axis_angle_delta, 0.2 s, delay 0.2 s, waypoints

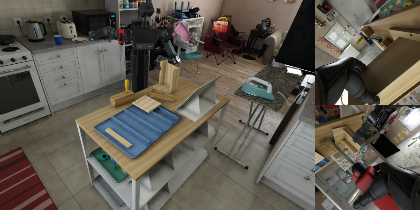R 487 -289 1218, 100 5 -4, -5 99 -10, 31, tips 13 -3 105, 21 44 100, 4 38 100, -12 40 99, -24 48 90. L 569 63 976, 93 37 2, -37 93 -1, 74, tips 10 2 104, 16 -84 105, 2 -85 105, -11 -85 102, -23 -80 89. Base. Camera 2029 -510 1646, -77 29 -57, 30 95 7

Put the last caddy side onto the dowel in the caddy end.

right position: 0.1 0.1 0.0; rotation: 0.36 0.32 0.88 0.4; gripper: 1.7; thumb: -0.4 2.6 0.2; index: -0.5 -1.3 -0.7; middle: 0.1 -0.7 -0.5; ring: 0.4 -0.8 -0.6; little: 0.3 -0.6 -0.3
left position: 0.0 0.0 -0.8; rotation: 0.54 0.82 0.18 0.4; gripper: 5.9; thumb: 0.8 -5.3 -1.2; index: 0.1 2.9 0.1; middle: 0.2 1.5 0.0; ring: 0.1 1.0 0.1
base: 0.0 0.0 0.0
